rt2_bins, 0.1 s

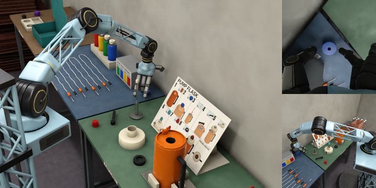R 905 112 789, -1 -1 -100, -91 -41 2, 70, tips 0 -51 176, 30 125 157, 0 42 178, -30 125 157. Camera -548 -1133 1957, 63 56 -54, 67 -74 2

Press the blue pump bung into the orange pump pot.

0 128 128 125 128 128 128 153 128 129 128 128 128 128 128 127 128 128 128 128
